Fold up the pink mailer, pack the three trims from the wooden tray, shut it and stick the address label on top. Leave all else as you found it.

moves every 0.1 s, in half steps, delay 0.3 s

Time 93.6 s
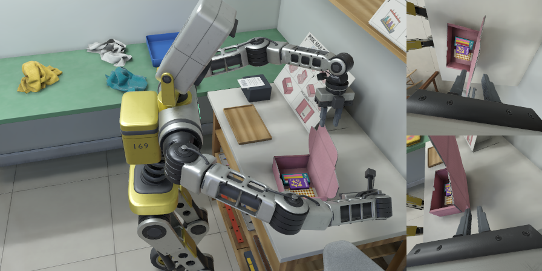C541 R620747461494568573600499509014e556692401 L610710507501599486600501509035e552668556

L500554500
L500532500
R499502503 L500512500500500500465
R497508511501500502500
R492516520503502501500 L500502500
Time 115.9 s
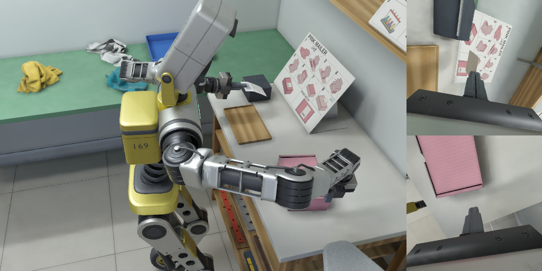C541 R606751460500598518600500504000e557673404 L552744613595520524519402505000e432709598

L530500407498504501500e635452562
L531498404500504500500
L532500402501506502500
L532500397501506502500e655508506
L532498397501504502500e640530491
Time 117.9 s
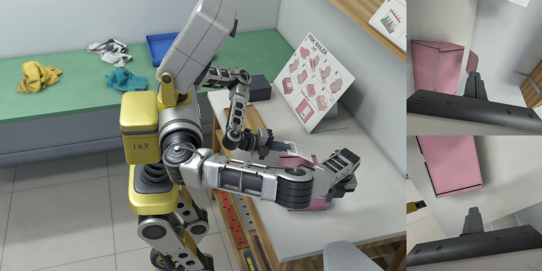C541 R606751460500598518600500504000e557673404 L585743509597524505524403501000e542716574

L509526470e500514470
L502510490
hold
hold
R501502536496500500500 L492518502500502500500
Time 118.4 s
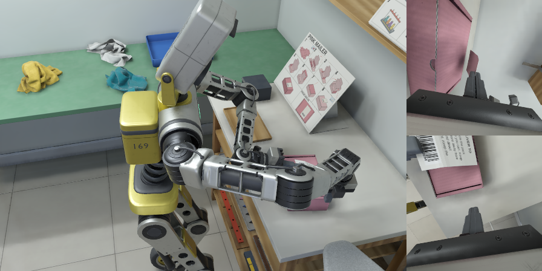C541 R606751460500598518600500504000e557673404 L590748493597524504524403501000e544719561

R502502572491500500500 L485536501
R503502587487500500500 L486540503
R502502585487502500500 L488536499
R501506583488502499500e519498592 L491530500
R502512580490500498500 L494526501
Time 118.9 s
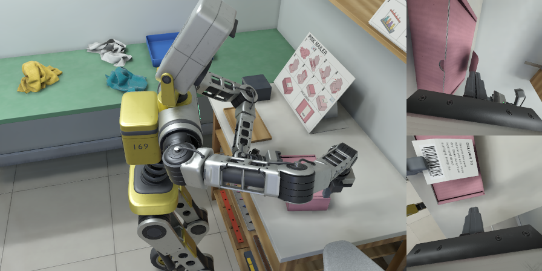C541 R606751470499599513600500504000e561673415 L588753493597524503524403501000e542722561

R502530572490500498500 L498516501
R500548559490500498500
R502550533493500499500
R501540511
R499530498
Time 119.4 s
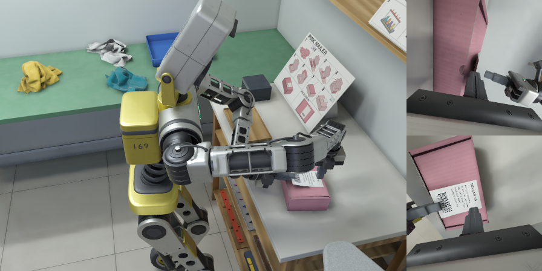C541 R606756491500600502600500503000e564677439 L586760493597524503524403501000e541725560

R499522498
R499524498
L499500498500500500516
L499498498
L495494498
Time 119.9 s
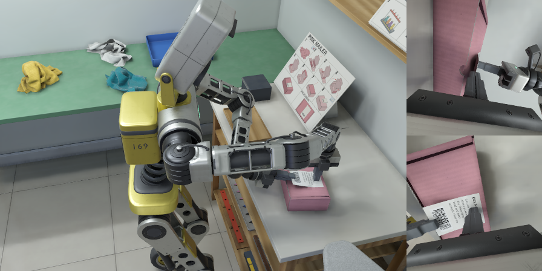C541 R606763494501600500600499503000e565681442 L586759493597524503524403501000e541725560

L470488498e500498500
L446484506e498500505
L464482544e496490540
R499520498 L495480584e494472582
R497504499 L518478602e488458601
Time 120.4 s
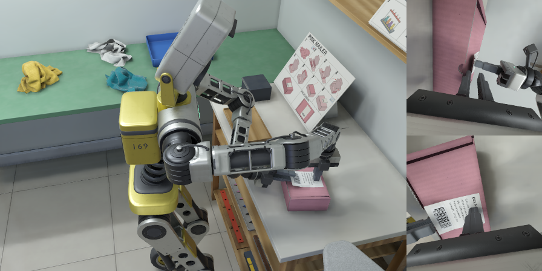C541 R606763494501600500600499503000e565681442 L582757493597524502524403501016e541725560

R490486498 L527482603500500500534e480452603
R461482498 L531482601500500500500e471448599
R437490497 L533482600e464444594
R453518498 L535484599e456444587
R484538499 L535484599e449446579
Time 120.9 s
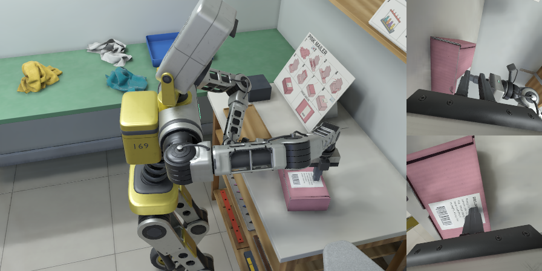C541 R605761494500600500600500503000e565677439 L582752516597524502524403501049e536714585

R498530501 L535484599e443450571
L533486593e441458560
L524494558e464474535
R500520500 L510500519
R498502501
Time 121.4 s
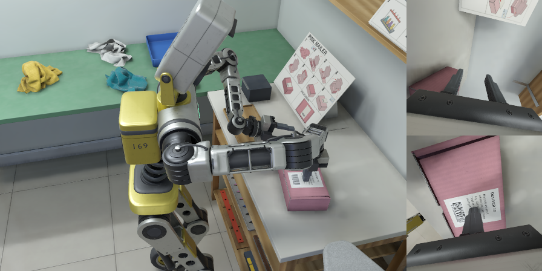C541 R597763493501600500600499503000e564676437 L590747541597524502524403501050e525702603

R491484500
R462480500
R438490499
R454518499
R485538501 L500500500
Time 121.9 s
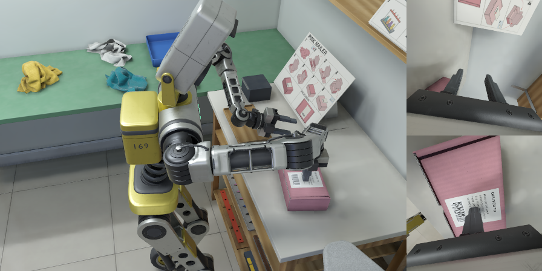C541 R595761494500600500600500503000e564673436 L593747548597524503524403501050e520699607

R498530501
hold
hold
R499516498
R499492498
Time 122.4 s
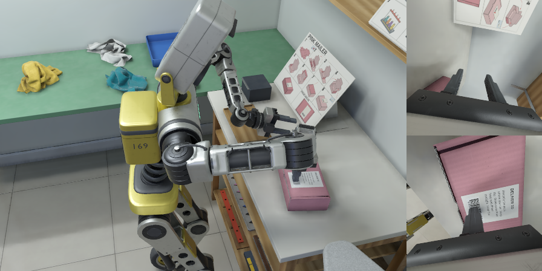C541 R588763493501600500600499503000e564673435 L592746548597524503524403501050e520699607

R499462494e495472491
R502436474
R502430449
R503444428
R505458420500500500540
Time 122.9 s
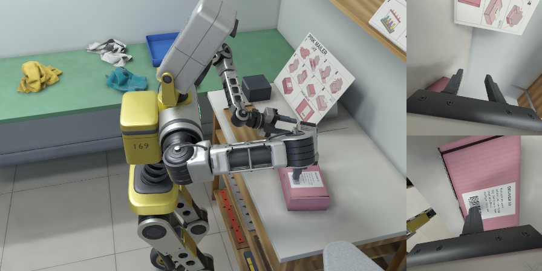C541 R587758492500600500600500503000e564671434 L593747548597524503524403501050e520699607

R505466416500500500540
R506468413500500500539
R505470411e466482432
R504472418
R503482451
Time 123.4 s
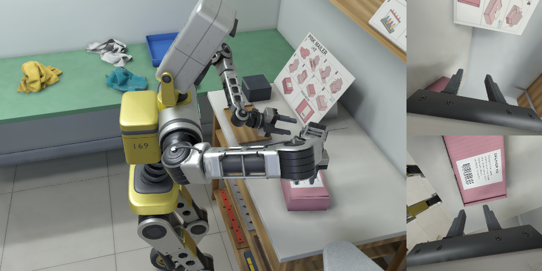C541 R589744469501600501600499503050e557661411 L593746548597524503524403501050e520699607

hold
hold
hold
hold
hold
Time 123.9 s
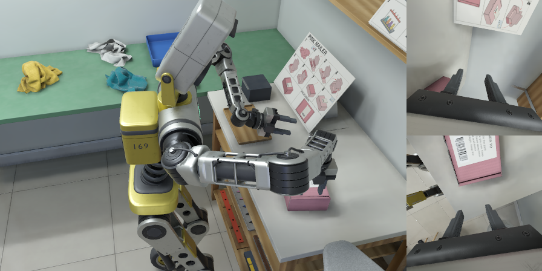C541 R590740458501600501600499503050e552659402 L593747548597524503524403501050e520699607

R500500500
hold
hold
hold
hold
